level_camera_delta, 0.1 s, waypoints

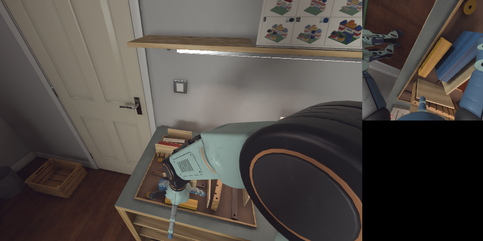R -11 619 265, 0 100 0, 23 0 97, 142, tips 0 -112 126, 93 53 131, -93 53 131. Base. Camera 1573, 0 60 80, 100 0 0

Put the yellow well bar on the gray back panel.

R500542496500498500500t500500500i500500500m500500500 B500500500
